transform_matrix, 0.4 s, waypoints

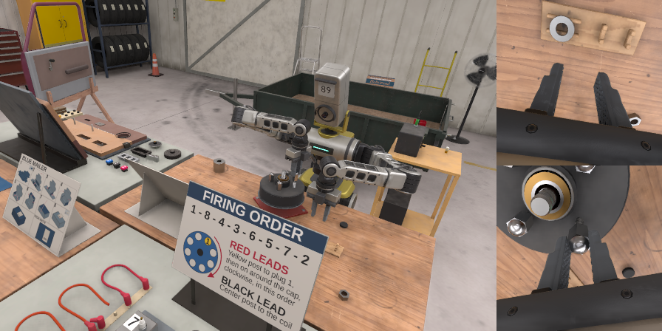R 291 -35 195, -1 0 -100, -96 29 1, 22. L 459 150 150, 0 -1 -100, 2 100 -1, 36. Base. Camera 1434 422 865, -75 -46 -47, -55 83 6
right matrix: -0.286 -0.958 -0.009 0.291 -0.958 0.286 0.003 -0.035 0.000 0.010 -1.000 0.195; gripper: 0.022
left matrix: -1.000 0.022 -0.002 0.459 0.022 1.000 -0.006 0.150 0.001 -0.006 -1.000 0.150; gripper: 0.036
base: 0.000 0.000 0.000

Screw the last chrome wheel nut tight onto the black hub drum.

right matrix: -0.167 -0.986 -0.005 0.291 -0.986 0.167 -0.001 -0.035 0.002 0.005 -1.000 0.185; gripper: 0.000
left matrix: -1.000 0.022 -0.002 0.459 0.022 1.000 -0.006 0.150 0.001 -0.006 -1.000 0.151
